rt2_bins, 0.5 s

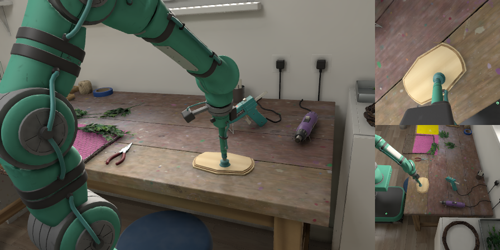R 537 -101 8, 29 7 -96, -50 -84 -21, 0. Camera -234 -370 478, 83 41 -38, 41 -91 -9

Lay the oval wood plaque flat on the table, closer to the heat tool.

0 123 127 147 128 130 128 0
